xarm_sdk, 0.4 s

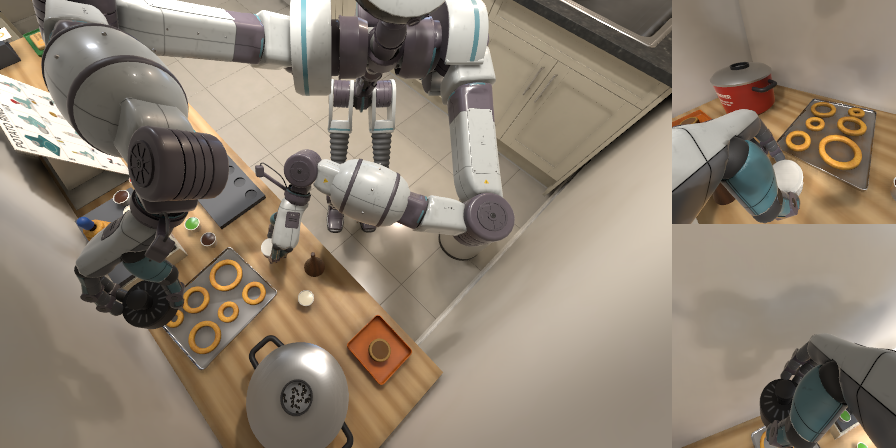R 763 -439 1238, 40 1 -92, 3 -100 0, 66, tips 21 14 153, 30 101 155, 5 100 155. L 552 -308 915, 3 -41 -91, -99 -10 1, 30, tips 21 -22 153, 22 -92 155, 9 -54 86. Base. Camera 872 -159 1736, -43 3 -90, 3 100 2
right.set_servo_cartesian([763.5, -439.3, 1237.9, 179.9, -23.8, 1.6])
right.set_gripper_position(470)
right.move_thumb(20.9, 14.5, 153.2)
right.move_index(29.6, 101.0, 154.5)
right.move_middle(5.4, 100.3, 154.9)
left.set_servo_cartesian([551.9, -308.3, 915.1, 179.5, -24.6, -84.0])
left.set_gripper_position(218)
left.move_thumb(21.3, -22.0, 153.2)
left.move_index(21.6, -92.1, 155.0)
left.move_middle(8.6, -53.7, 85.7)
base.move(0.0, 0.0, 0.0)

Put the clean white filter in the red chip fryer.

right.set_servo_cartesian([763.6, -439.4, 1238.3, 179.9, -23.8, 1.6])
right.set_gripper_position(364)
right.move_thumb(24.3, 52.3, 145.2)
right.move_index(28.3, 74.7, 150.4)
right.move_middle(6.1, 87.1, 152.4)
left.set_servo_cartesian([552.8, -308.3, 925.1, 179.4, -24.5, -84.0])
left.set_gripper_position(113)
left.move_thumb(22.2, -37.2, 151.1)
left.move_index(23.6, -77.2, 152.8)
left.move_middle(8.6, -53.7, 80.5)
base.move(0.1, 0.1, 0.0)
